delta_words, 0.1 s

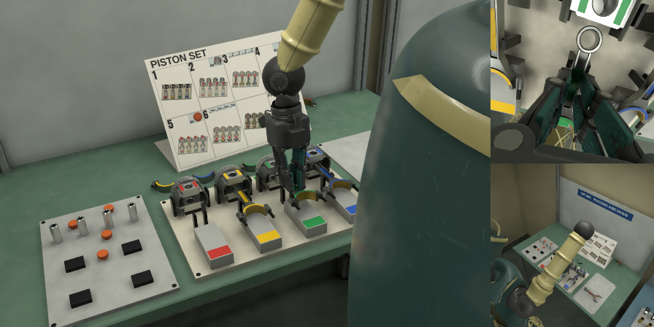R 72 600 896, 6 99 -15, 92 0 38, 15. Base. Camera 675, -3 52 85, 100 5 0

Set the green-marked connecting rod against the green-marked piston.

R down 4 tipaway 0 close 15 B500500500
